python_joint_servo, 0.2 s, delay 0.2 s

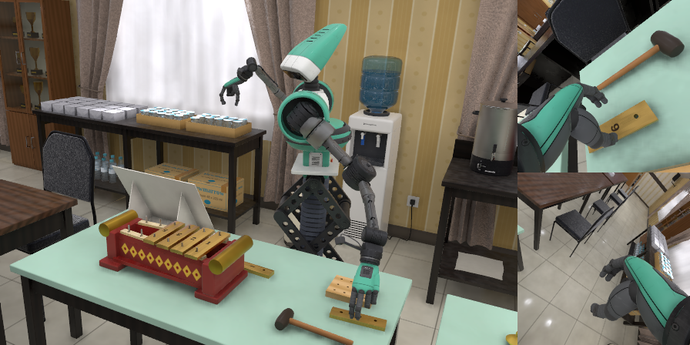R joints 44 63 -7 119 59 -104 37, 449 -346 466, 1 1 -100, 98 -19 1, 54, tips 15 12 125, 24 81 125, 7 81 126, -10 40 66, -21 39 59. L joints -50 8 81 69 70 -40 -23, -220 702 53, 0 0 -100, -17 -99 0, 60, tips 15 -9 125, 24 -84 126, 6 -85 126, -10 -40 66, -21 -39 60. Torso joints 322. Base. Camera -136 1982 867, 17 -94 -30, -98 -19 4
right.servo_j([0.774, 1.094, -0.122, 2.083, 1.034, -1.822, 0.652])
right.gripper.move(0.054)
right.move_thumb(0.015, 0.012, 0.125)
right.move_index(0.024, 0.081, 0.125)
right.move_middle(0.007, 0.081, 0.126)
right.move_ring(-0.010, 0.040, 0.066)
right.move_little(-0.021, 0.039, 0.059)
left.servo_j([-0.866, 0.147, 1.411, 1.196, 1.219, -0.702, -0.403])
left.gripper.move(0.060)
left.move_thumb(0.015, -0.009, 0.125)
left.move_index(0.024, -0.084, 0.126)
left.move_middle(0.006, -0.085, 0.126)
left.move_ring(-0.010, -0.040, 0.066)
left.move_little(-0.021, -0.039, 0.060)
torso.move(0.322)
base.move(0.000, 0.000, 0.000)

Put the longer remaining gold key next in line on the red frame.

right.servo_j([0.767, 1.095, -0.119, 2.085, 1.034, -1.819, 0.654])
right.gripper.move(0.053)
right.move_thumb(0.015, 0.013, 0.125)
right.move_index(0.023, 0.081, 0.125)
right.move_middle(0.007, 0.082, 0.126)
right.move_ring(-0.010, 0.040, 0.065)
right.move_little(-0.021, 0.040, 0.059)
left.servo_j([-0.859, 0.141, 1.410, 1.186, 1.227, -0.693, -0.423])
left.gripper.move(0.061)
left.move_ring(-0.010, -0.040, 0.065)
